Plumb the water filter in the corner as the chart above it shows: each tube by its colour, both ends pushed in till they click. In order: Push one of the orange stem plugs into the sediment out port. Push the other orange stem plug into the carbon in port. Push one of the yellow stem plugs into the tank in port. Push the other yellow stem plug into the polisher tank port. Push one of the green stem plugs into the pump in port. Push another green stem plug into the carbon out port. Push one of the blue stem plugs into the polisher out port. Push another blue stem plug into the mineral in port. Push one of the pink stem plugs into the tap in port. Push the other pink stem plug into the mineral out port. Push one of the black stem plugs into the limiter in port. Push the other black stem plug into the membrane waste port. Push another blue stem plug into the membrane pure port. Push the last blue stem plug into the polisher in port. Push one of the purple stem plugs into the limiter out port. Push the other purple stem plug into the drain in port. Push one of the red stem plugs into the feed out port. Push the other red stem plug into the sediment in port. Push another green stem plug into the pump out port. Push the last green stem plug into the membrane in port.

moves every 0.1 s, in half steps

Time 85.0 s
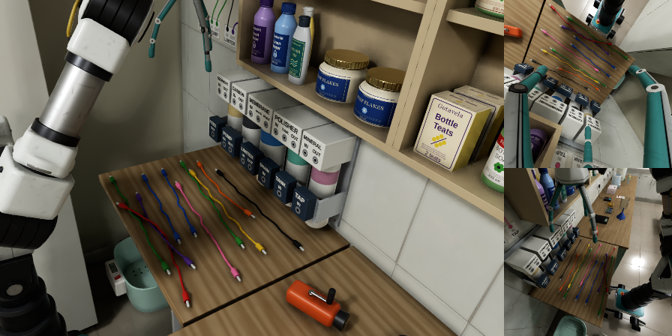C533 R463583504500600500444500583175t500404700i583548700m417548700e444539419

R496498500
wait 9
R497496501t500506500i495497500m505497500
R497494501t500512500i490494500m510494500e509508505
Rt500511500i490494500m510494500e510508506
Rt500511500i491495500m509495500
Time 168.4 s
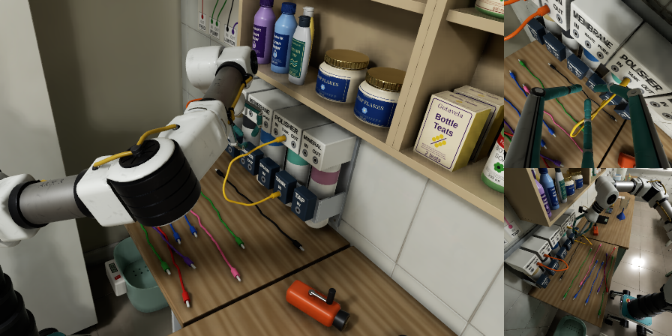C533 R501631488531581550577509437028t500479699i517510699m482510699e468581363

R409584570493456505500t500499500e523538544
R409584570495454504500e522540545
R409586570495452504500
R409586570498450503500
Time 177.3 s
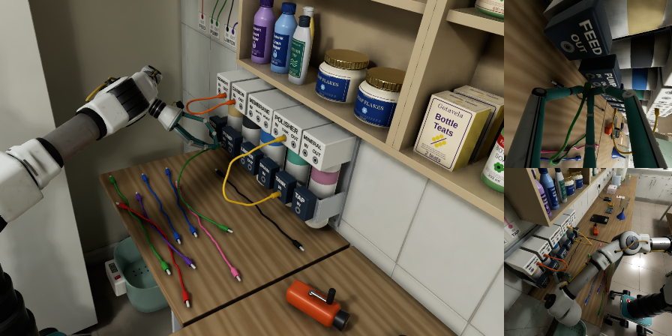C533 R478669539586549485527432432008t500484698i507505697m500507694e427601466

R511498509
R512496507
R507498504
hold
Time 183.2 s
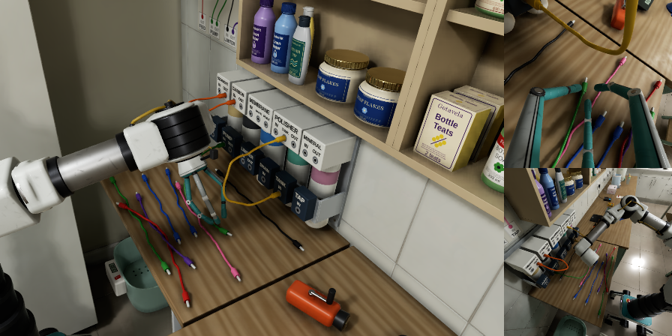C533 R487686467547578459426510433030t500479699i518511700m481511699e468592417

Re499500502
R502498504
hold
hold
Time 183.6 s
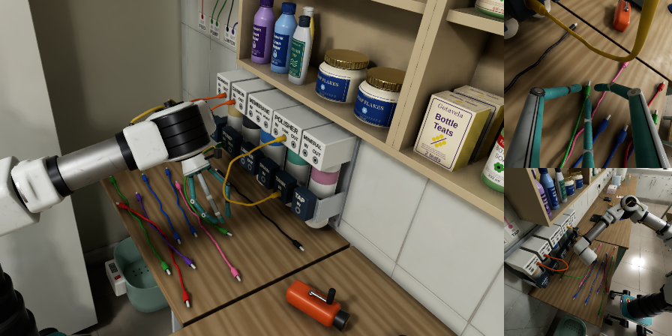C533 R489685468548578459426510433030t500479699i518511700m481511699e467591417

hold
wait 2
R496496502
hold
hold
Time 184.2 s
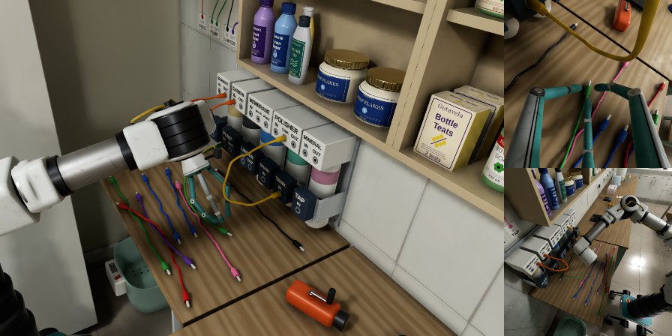C533 R489685468548578459426510433030t500479699i518511700m481511699e467591418

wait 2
R500512493500502500500
R502528485
R504542477500504500500
R504548477
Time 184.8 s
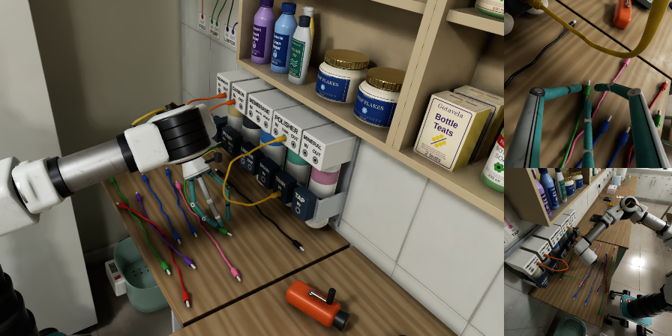C533 R489689466547578459426510434030t500479699i518511700m481511699e468593417

R502546480
R500540488t500502500i498499500m502499500
R500534493t500503500i495497499m500499501
R501528494t500512497i484491495m506495499
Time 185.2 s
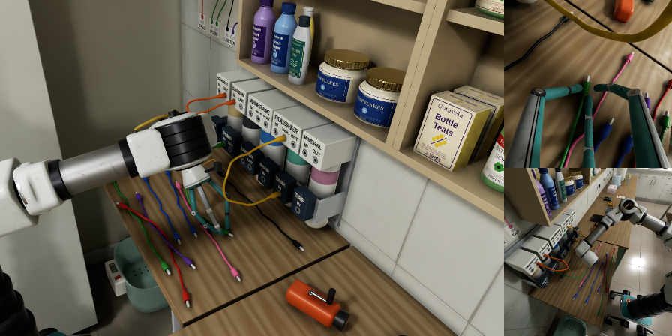C533 R489695464547578458425510435018t500480699i516509699m495505694e469596417

Rt500523492i471483487m515489494
Rt500533486i463478479m525482486
Rt500534486i465479479m526482485
hold
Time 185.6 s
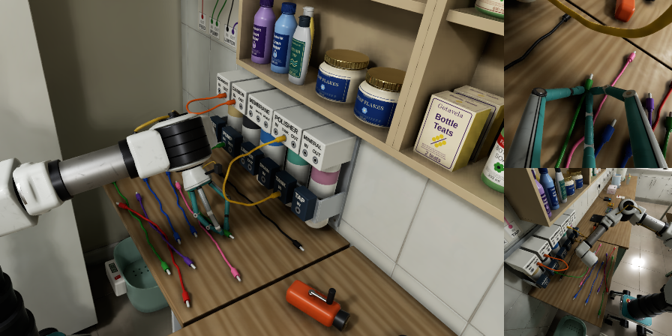C533 R490696464548577459425512435003t500487696i507505696m501502693e469597417

Rt500530488
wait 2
R498504496t500526490i469482483m521485488
R498496499t500512497i486491494m505494498
R498492499t500495502i506503501m485506505
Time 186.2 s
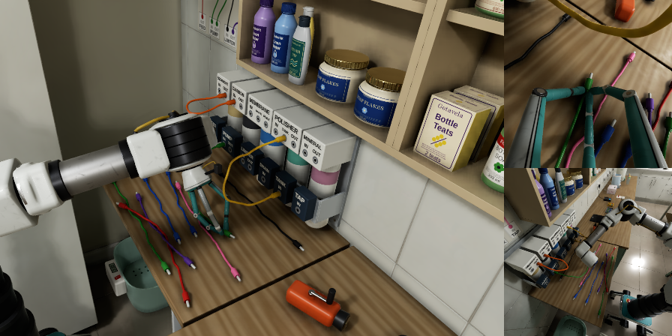C533 R490695464548578459425511435004t500487696i507505696m501503693e469597417

R497488501t500493503i510506503m482508506
R495472504t500492503i511505503m479509507
R492456509m478510507
R492448518t500499500m479509505
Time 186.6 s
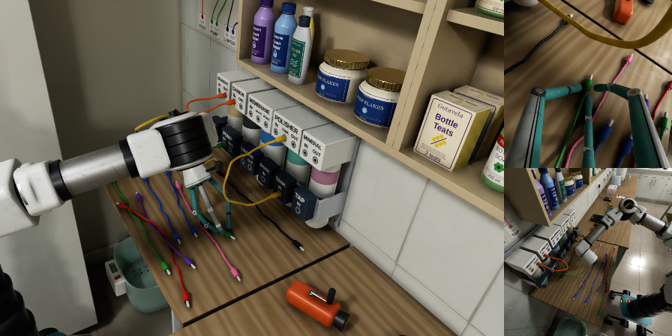C533 R490692464547578458425510435027t500478700i518510700m485509699e469595416

R491452523m485506503
R492462521m500499500
R494476515m507497499
R495486509m509496498
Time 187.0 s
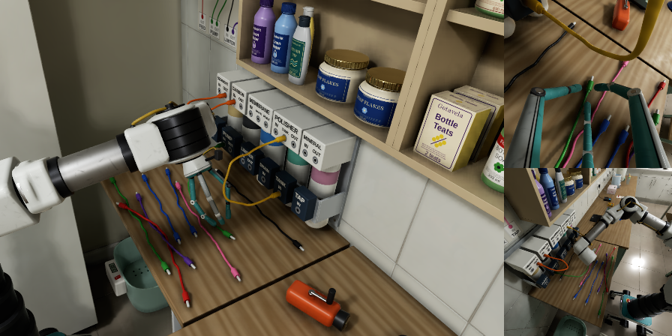C533 R489686467547578458425510435034t500479699i519510700m476513701e468592417

hold
hold
hold
R503512488e505502496
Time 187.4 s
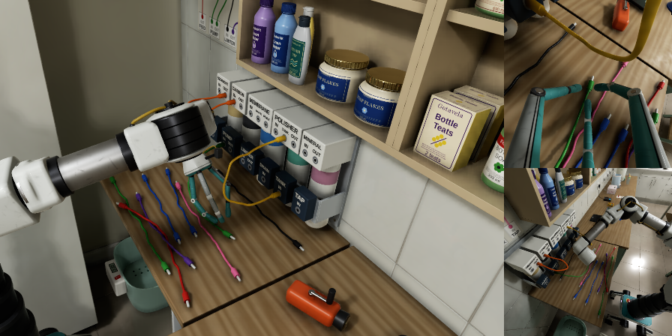C533 R489685468547578458425510435030t500479699i519510700m481511699e467592418

R511526474
R518538462499502497500
R519544458
R516546465
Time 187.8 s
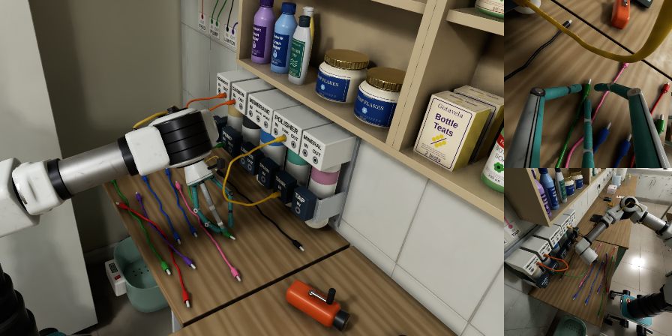C533 R492691462547577458425511435030t500479699i519510700m481510699e469593415

R509544477t500502500i498499500m503499500
R503536488t500505499i492496498m503498500
R502530492t500513496i482490494m508494498
Rt500524491i471484487m515489493
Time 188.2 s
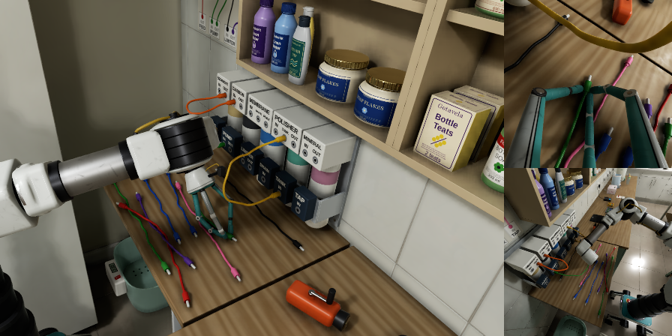C533 R492695461548577458425511435008t500483698i508505697m499505693e470596414

Rt500535485i464479479m523481486
Rt500532486m525481485
Rt500533486i465480479
Rm525480485
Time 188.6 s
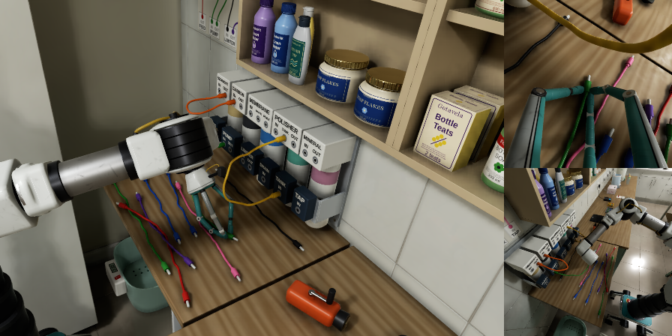C533 R493695461548577458425512435007t500485697i507505697m501505693e470596414

hold
hold
R498490496496496502500
R494464499496494502500
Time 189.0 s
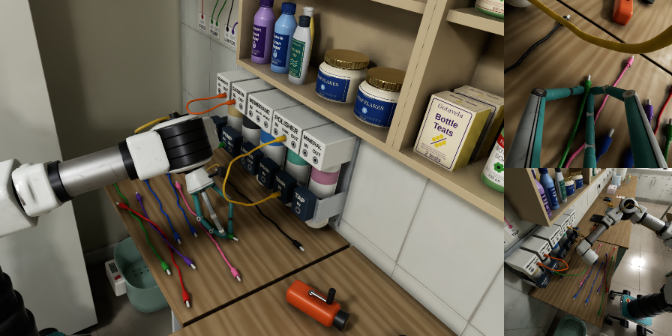C533 R492695461548577458425511435007t500485697i507505697m501506694e470596414

R483436506499486502500
R466410519500478500500t500529489i468480482m522481486
R439402534500468500500t500522493i476485488m514485492
R420402546500460500500
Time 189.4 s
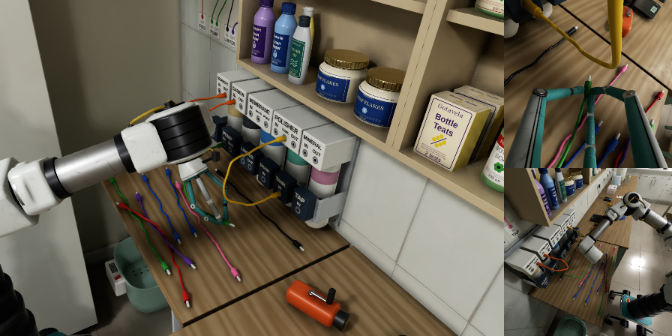C533 R488683464553577464434511426007t500486697i507506697m500506694e469589412

R406406554500454500500
R404408555500452500500e468436512
R412414556500450500500e468438507
R425416558500450500500e471442502
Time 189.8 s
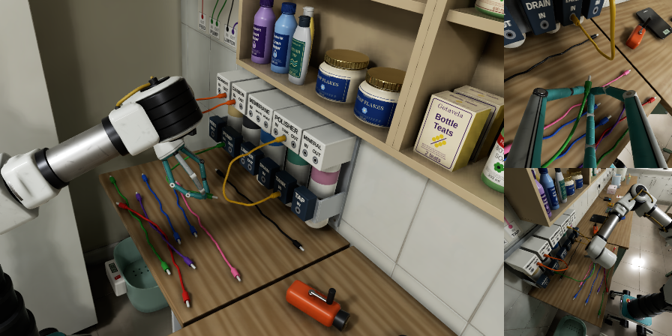C533 R474669474560577480456511411007t500486697i507506697m500506694e464578414

R447420564500448500500e478454494
R465420570500448500500t500524491i474483486m517484490e482458487
R487422575500448500500t500522492i476484487m515485491
R503422583502448501500
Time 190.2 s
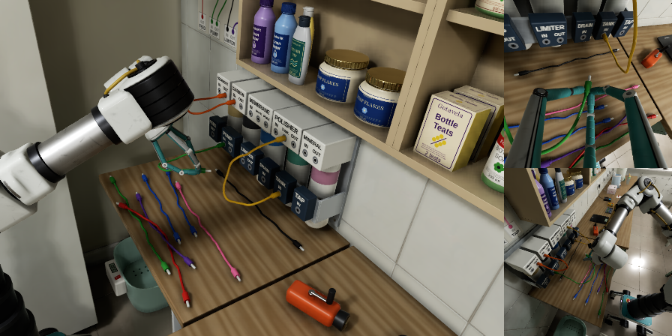C533 R470657486563577497482511402007t500486697i507506697m500507694e460571413

R516420588502450501500
R523418592502448501500
R526416598502448501500
R527414601502448501500
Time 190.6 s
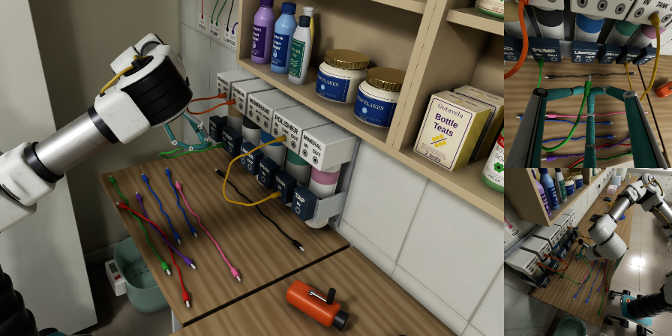C533 R473644502561578515510511401007t500486697i508506697m500507694e459569410

R531412603502450501500
R535416603500454500500t500524491i474483486m517484490
R546432596501462498500t500522492i476484488m515485492
R553452584501470498500t500524491i474483486m517484490
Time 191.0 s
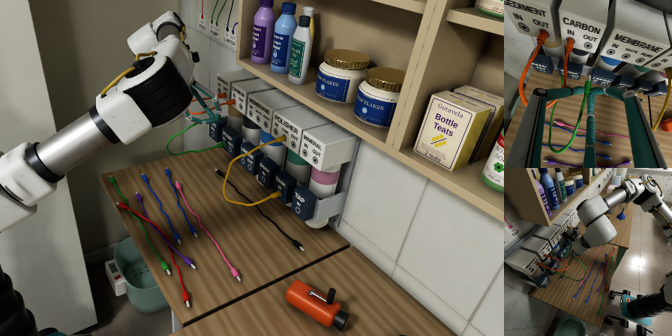C533 R479632519555579528533511406008t500486697i508506697m500507694e459569411

R557472565503480499500
R554484550t500522492i475484487m515484491e504518516
R539492532m515485491
R522496517
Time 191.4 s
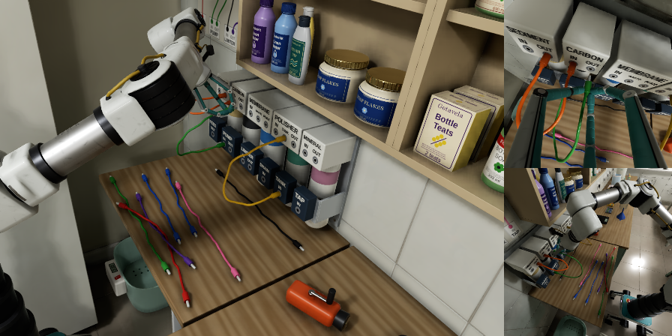C533 R488630527553578532539512409008t500486697i508506697m500507694e460572414

R507496508
R501498503
hold
hold
R497498501
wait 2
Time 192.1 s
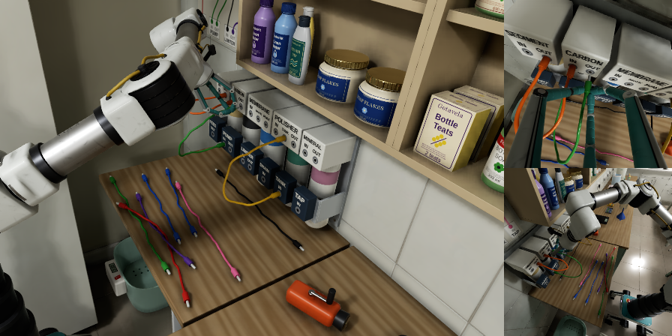C533 R489630527553578533539512409008t500486697i508506697m500507694e460572415

R498498508500508500500
R498498515500516500500
R503498518
R506498517
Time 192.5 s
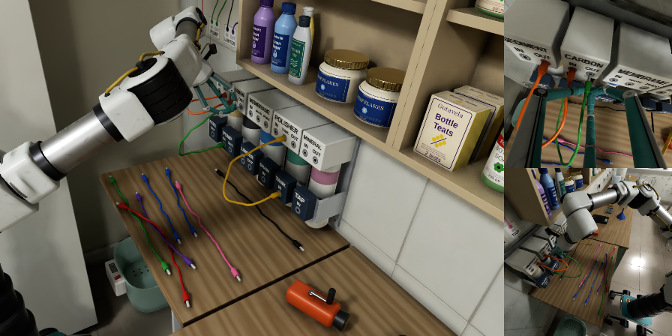C533 R489630529555578530533512406008t500486697i508506697m500507694e458572418

R512498511
R511498509
hold
Rt500523491i473483485m517483490
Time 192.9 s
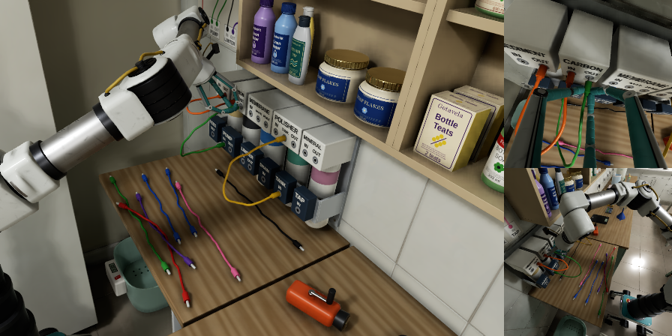C533 R491630530555578529532512406008t500486697i507506697m500507694e458573420

Rt500527489i469480482m521481487
Rt500530487i466478479m525479484
Rt500531487i464477478m527478483
hold
R502498504
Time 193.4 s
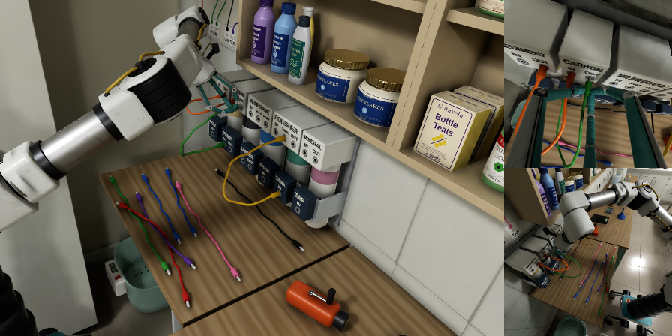C533 R491630530555578529532512406007t500487697i507507697m500507694e458573420

R508498507
R512498511
R517498514
R519500515
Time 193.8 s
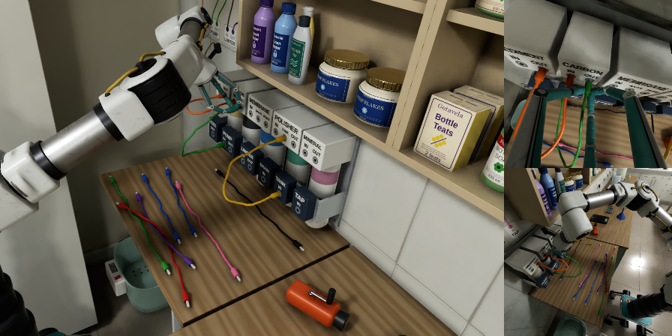C533 R492630531555578529532512406007t500487697i507507697m500507694e458573421

R523498516
R526500515
R524500514
R516500509
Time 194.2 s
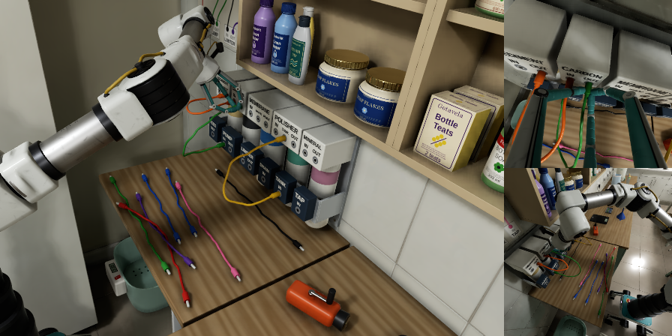C533 R493629532555579529533512406007t500488697i506508697m499508694e458574422

R507500504
R499500497
R495500497
R493500496501502498500
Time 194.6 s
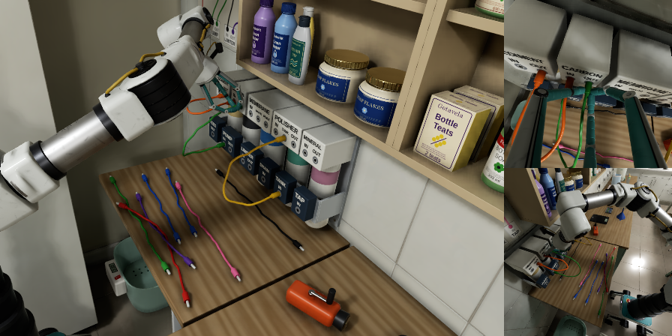C533 R493630532555578529533512406007t500487697i507507697m500507694e458574422

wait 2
Rt500524491i472482485m518482489
Rt500521492i475485487m515484491
Rt500525490i471482484m519482488
Rt500520493i476486488m516485491
Rt500507498i492495497m506495498
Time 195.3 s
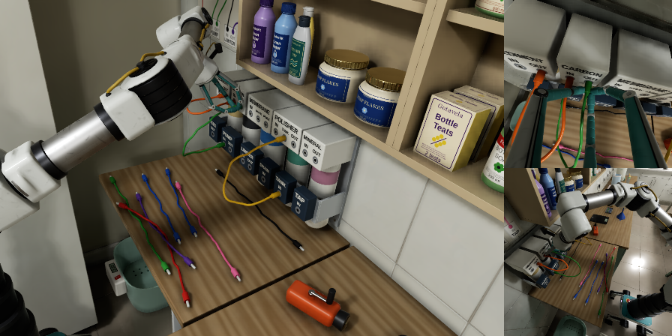C533 R493630532556578529532512406008t500487698i508507698m500507694e458573421

R495496497t500499500i501500500m499500500
R493496496t500499500i501501500m499501500
R490492494t500499500i501501500m498501500
R477478487t500499499i501501499m498501500
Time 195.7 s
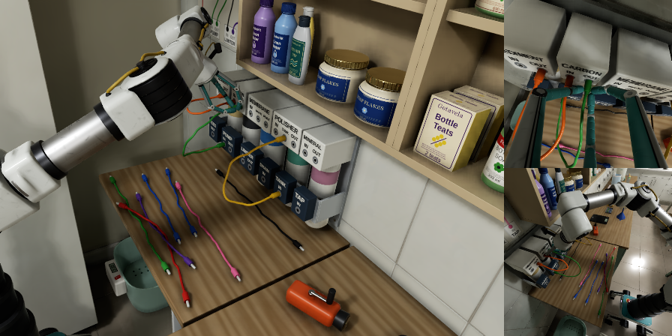C533 R492629531555578529532512406013t500483698i510508698m499508695e458573421

R460462477500502500500t500497499i502501499m497502500
R439454462500512504500i502502500m496502501
R423458449498524511500t500498501i505502501m490502503
R426484441498536515500t500499502i506502502m489501504
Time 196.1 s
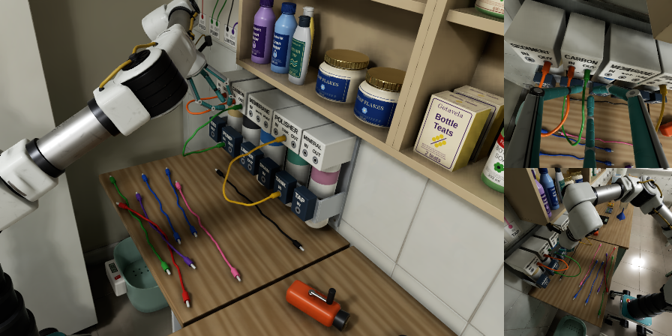C533 R484623524555580525525513404021t500480698i514510698m490511697e456569418

R439514437497544517500t500499502i505501501m490500503
R458544437497548517500t500499501
R469558438496550514500m497500500
R474564441496552514500t500499500i501500500m498500500
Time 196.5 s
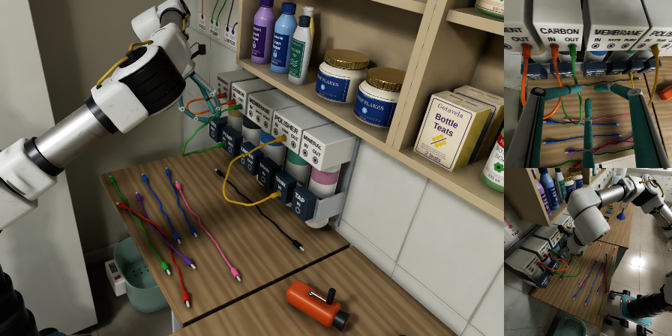C533 R477630514553584511498514401028t500479699i518511699m483510699e455567418

R476564445496552511500
R478564446497552510500e503516515
R480562447495552509500
R480560447496552507500
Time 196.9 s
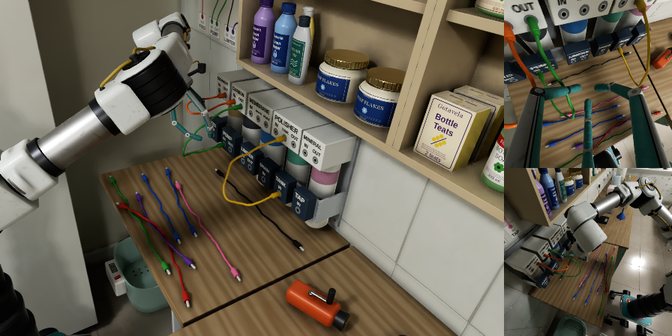C533 R473640504548587495470511405029t500479699i518511699m482510699e456570420

R479558449494552506500
R481560450494552503500
R481560450495552501500
R480560451493550500500
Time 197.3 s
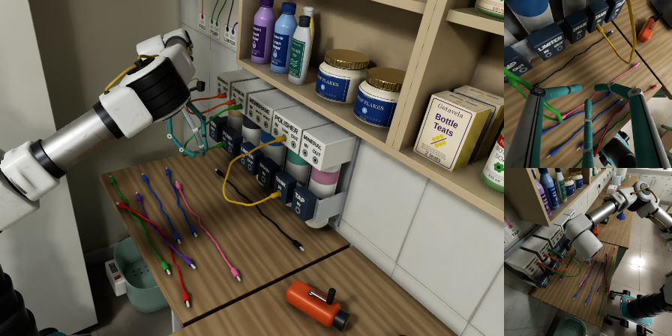C533 R470650495543588480444508417029t500479699i518511699m482510699e457573423

R481560450492550498500
R481562450492550498500
R480562447491552495500
R479566444490552494500e505530519
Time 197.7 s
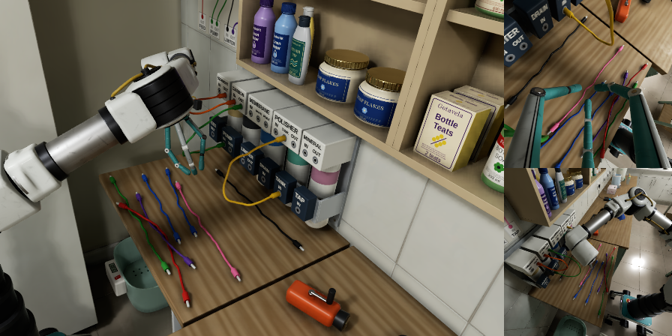C533 R467660486537586465424506435029t500479699i518511699m482510699e458578425

R478568441491552492500e497516521
R479572440490550490500e499518518
R480576438490550490500e504528516
R493580440488548489500e514546512
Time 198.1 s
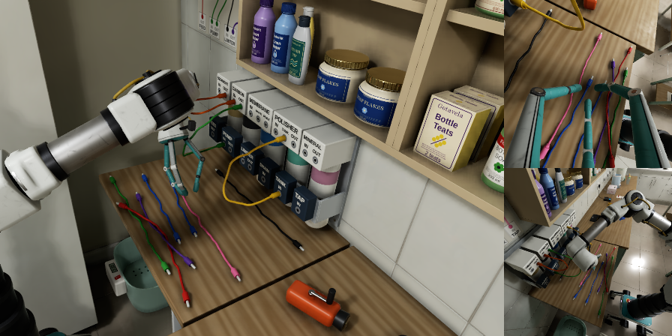C533 R464672475529582451409507458029t500479699i518511699m482510699e458581428

R508584447488544489500
R522576462490534490500
R528562475492522493500
R524540486496512495500
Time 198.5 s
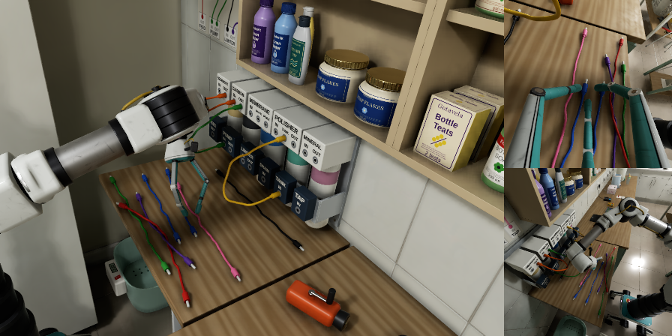C533 R467683468523578442404510475029t500479699i518511699m482510699e461589430

R516522493
hold
hold
hold
hold
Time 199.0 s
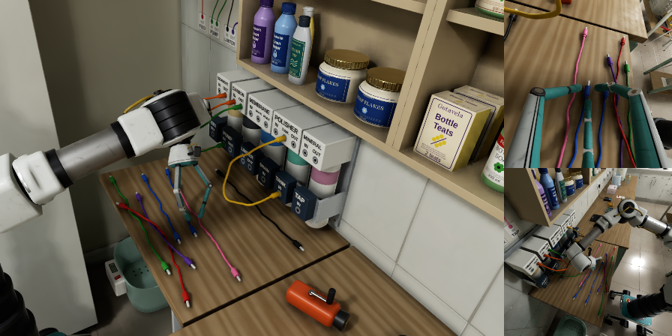C533 R468685468523577441403511476029t500479699i518511699m482510699e461591430

R497512494
R497528485500498500500
R497542477500496500500
R495548476
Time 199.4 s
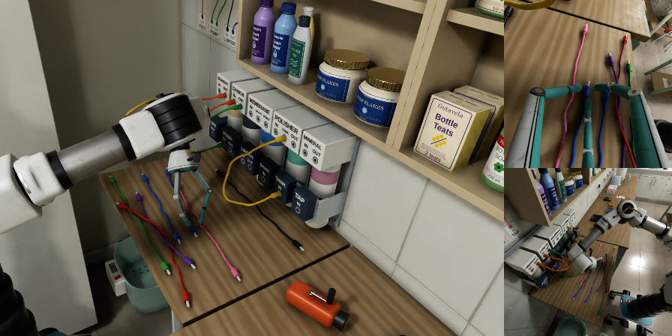C533 R468690465524577441404511475029t500479699i518511699m482510699e462593429

R495546481
R495542488500498500500t500502500i498499500m501499500
R499532495t500504499i495497499m500499501
R500528496t500512496i485491495m505495499
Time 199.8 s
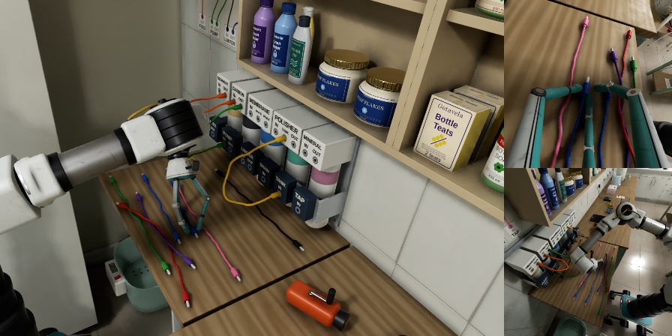C533 R468695464524578442404511474016t500481699i514509698m497505693e463596429

Rt500524491i472484487m515489493
Rt500534486i464479479m524481486
Rt500532487i468481481m524482486
Rt500532487i467481481m525481485
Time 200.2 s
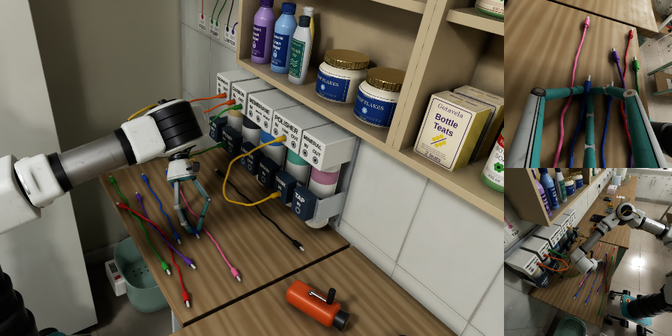C533 R469696464525578442404512474007t500484697i507504696m500505693e463596429

hold
hold
R496490495498496503500
R496464495498494503500
R499436497499484502500
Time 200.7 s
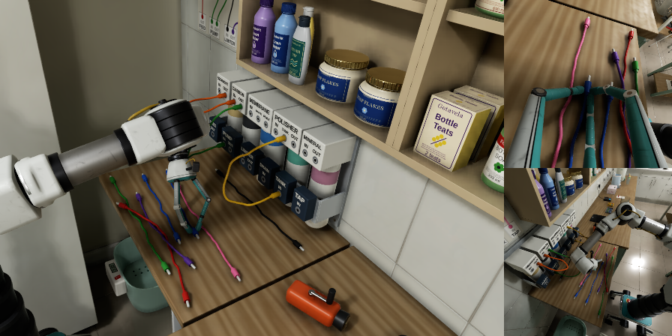C533 R468695464525577442404511472007t500486696i507505696m500506693e463595428

R503408499500476500500t500528489i470481483m521481487
R505396499500466500500t500521493i478486489m513486493
R511390497500458500500e488416456
R515390495500454500500m514486493
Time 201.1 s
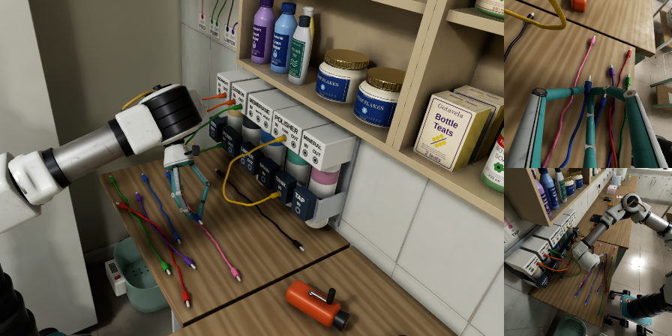C533 R470680464534578447410511458008t500486697i507506696m500507694e462585423

R516392493500450500500i477485489
R516396493500450500500
R517402491500450500500
R517404491500450500500t500522492m515485491
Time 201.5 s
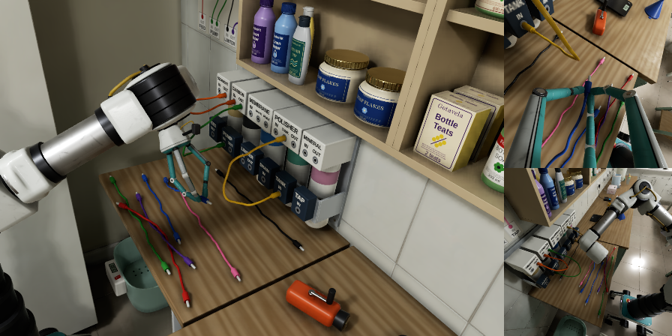C533 R474664463547578459425511435007t500486697i507506697m500507694e460572414

R517408491500450500500
R521412491498450499500
R527418493498450499500
R535424492500450500500e497468406
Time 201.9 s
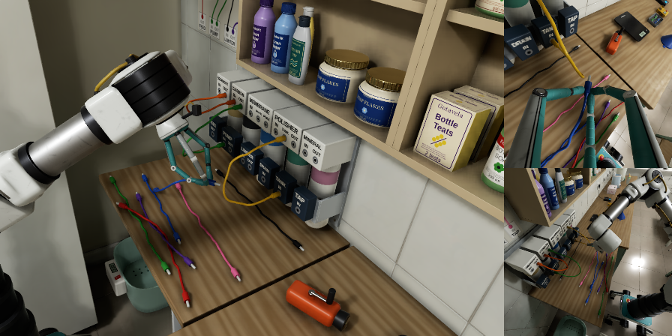C533 R479650463556578473445511417007t500486697i507506697m500507694e459564401

R542426492500450500500
R547430490500450500500
R553434492501450498500
R560438493501450498500
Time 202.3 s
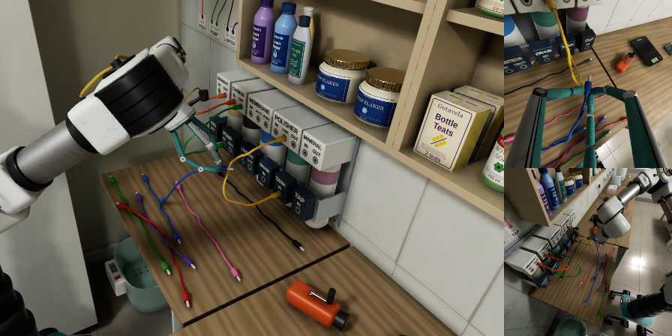C533 R486639462561578489470511405007t500486697i507506697m500507694e459561386

R566438494503450499500
R568436493500448500500
R573436494500448500500
R576440493500448500500
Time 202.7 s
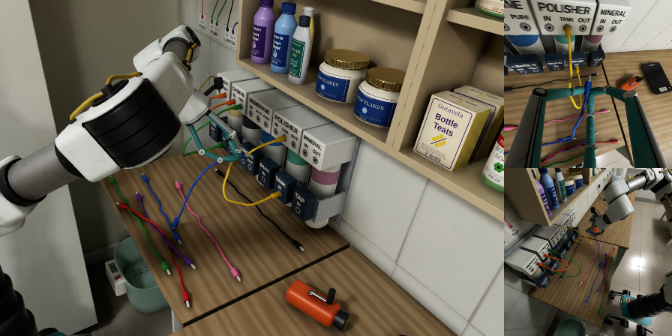C533 R497630462562578507497511401007t500486697i507506697m500507694e460565369

R578452497501450498500
R578484505501450498500e514552432
R579516515501452498500e519556451
R578530529501458498500
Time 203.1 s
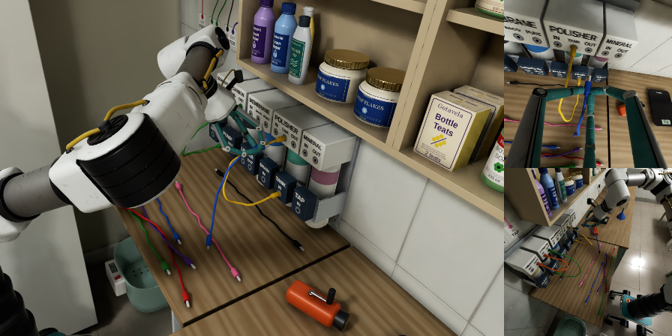C533 R510626464557578523524511404007t500486697i507506697m500507694e462572358

R578528538501468498500
R568516542501480498500
R556506539
R537500528
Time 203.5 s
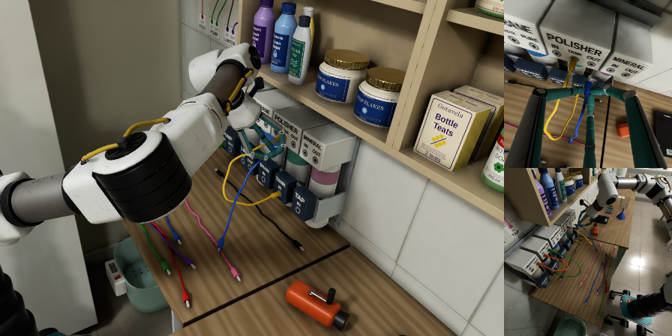C533 R522630470554578531537511408007t500486697i507506697m500507694e465577360

R521496516500498500500
R509496508
hold
hold
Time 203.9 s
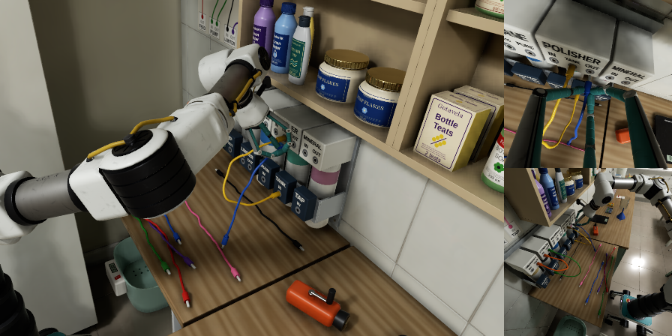C533 R525630472553579532538511408007t500486697i507506697m500507694e466578362

hold
hold
hold
hold
